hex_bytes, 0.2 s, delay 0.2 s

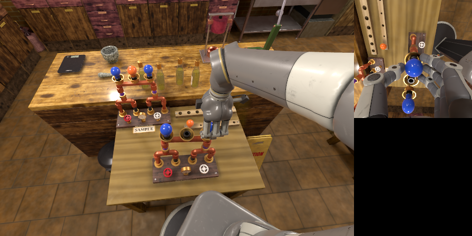R 124 522 326, 0 100 1, 10 1 -99, 43, tips 0 -31 176, 30 25 178, 0 35 179, -30 25 177. Base. Head 32 55. Camera 922, 0 82 57, 100 0 0

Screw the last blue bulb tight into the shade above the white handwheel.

7FF80B7F28087FF53BA428007C77FB80084E8008008337FA80084E800800800800800800
